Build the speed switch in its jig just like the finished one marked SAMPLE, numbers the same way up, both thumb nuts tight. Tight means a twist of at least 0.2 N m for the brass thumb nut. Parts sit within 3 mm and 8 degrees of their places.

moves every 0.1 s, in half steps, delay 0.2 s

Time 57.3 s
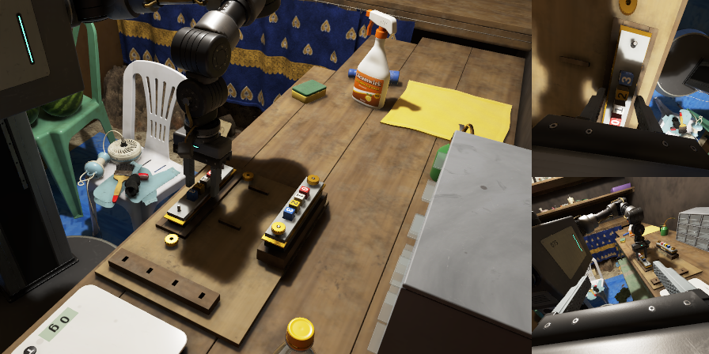C538 R378581364561520577578502438110e289612327 L474651434497600493412500547051e497563493

L544474535503422499500e497466538
L542488535504412500500e497472529
L535498530504416502500e496478520
L531500524504422502500
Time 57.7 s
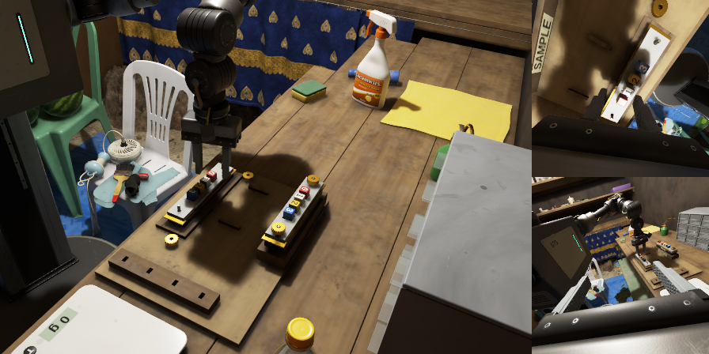C538 R378581364561520577578502438110e289612327 L481645440500600493400500506041e497555500

L529500523504424502500
L529502525504422502500
L532504528504418502500e499498517
L535508530503414503500e496484520
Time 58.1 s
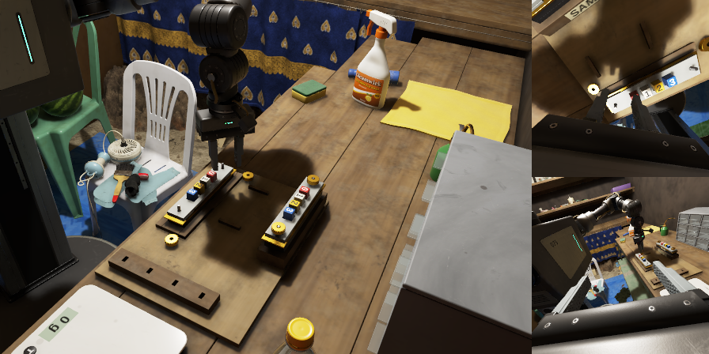C538 R378581364561520577578502438110e289612327 L487644445502600497412500452040e497555504

L538514533503416503500
L538520533501428503500
L529524525502452501500
L516522513500478500500
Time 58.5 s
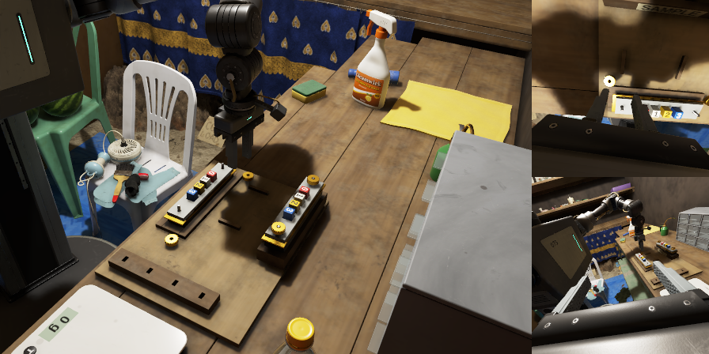C538 R378581363561520577578502438110e289612327 L494646451501600500453500411040e497555509

L505516504500494500500
L500508500
hold
hold
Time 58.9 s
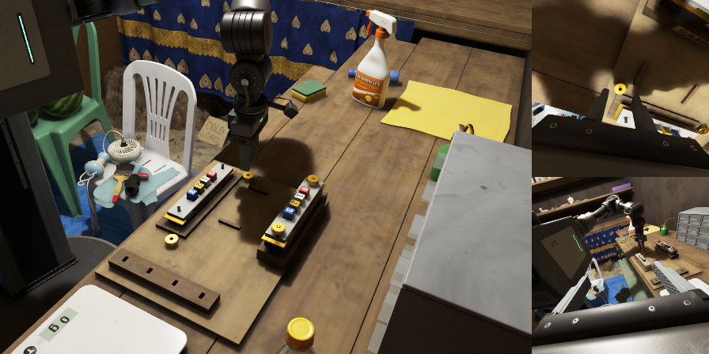C538 R378581364561520577578502438110e289612327 L498649454500600500468500405040e498557510

hold
L500518500
L500532500
L500544500
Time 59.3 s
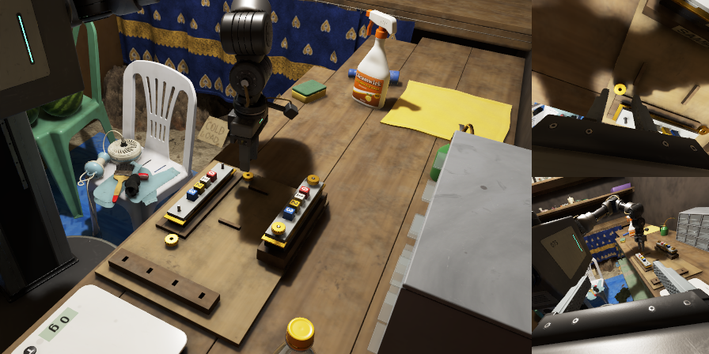C538 R378581364561520577578502438110e289612327 L497650453500600500468500405040e498558510

L500544500
L499536502
L499524502
L499514502
